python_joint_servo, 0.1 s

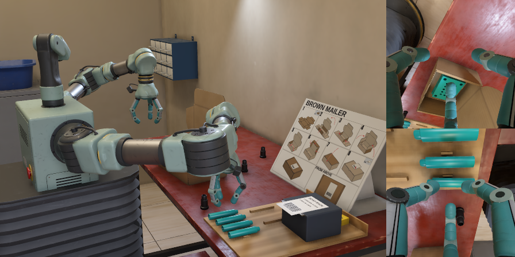R joints 104 62 -99 119 -118 110 60, 413 -306 68, 0 0 -100, -79 61 0, 37, tips 0 -27 147, 23 13 147, -23 13 147. L joints 105 57 -82 108 -126 136 59, 440 310 170, 0 0 -100, 55 83 0, 67, tips 0 41 144, 36 -20 144, -36 -20 144. Torso joints 182. Base. Camera -209 -1326 604, 44 86 -26, 88 -47 -3
right.servo_j([1.819, 1.075, -1.723, 2.084, -2.053, 1.912, 1.039])
right.gripper.move(0.037)
right.move_thumb(0.000, -0.027, 0.147)
right.move_index(0.023, 0.013, 0.147)
right.move_middle(-0.023, 0.013, 0.147)
left.servo_j([1.836, 0.991, -1.429, 1.882, -2.208, 2.375, 1.033])
left.gripper.move(0.067)
left.move_thumb(0.000, 0.041, 0.144)
left.move_index(0.036, -0.020, 0.144)
left.move_middle(-0.036, -0.020, 0.144)
torso.move(0.182)
base.move(0.000, 0.000, 0.000)

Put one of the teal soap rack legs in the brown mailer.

right.servo_j([1.767, 1.086, -1.724, 2.102, -2.077, 1.862, 1.078])
right.gripper.move(0.043)
right.move_thumb(0.000, -0.029, 0.147)
right.move_index(0.026, 0.015, 0.147)
right.move_middle(-0.026, 0.015, 0.147)
